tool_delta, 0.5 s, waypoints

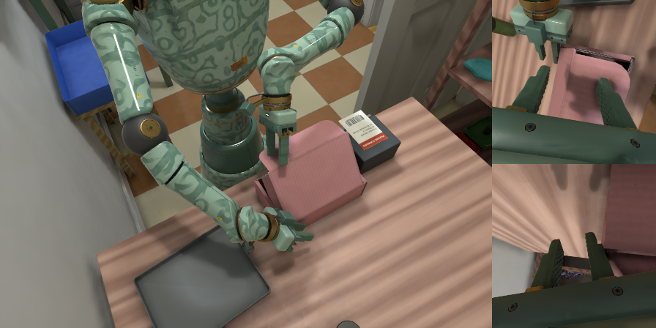R 79 851 307, 72 68 14, -45 30 84, 29. L 15 697 451, -3 81 -58, -41 52 75, 58. Base. Camera 930, -8 85 52, 100 9 0

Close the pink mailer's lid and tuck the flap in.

R500501500500500500501 L484526551499502501501 B500500500
